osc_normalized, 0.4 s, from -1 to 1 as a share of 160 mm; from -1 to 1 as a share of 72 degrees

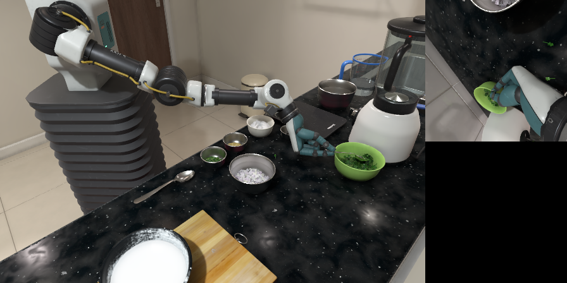R 759 -289 65, 90 -43 -10, -20 -18 -96, 0, tips 16 40 124, 17 51 125, 6 45 63, -10 43 56, -22 41 51. Camera 504 -908 544, -9 81 -58, 100 7 -5

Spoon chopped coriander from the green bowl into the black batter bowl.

[-0.047, 0.008, -0.036, 0.154, -0.140, -0.049, 1.00, 0.000, 0.000, 0.000, 0.000, 0.000, 0.000, 0.000, 0.000, 0.000, 0.000, 0.000, 0.000, 0.000, 0.000, 0.000]
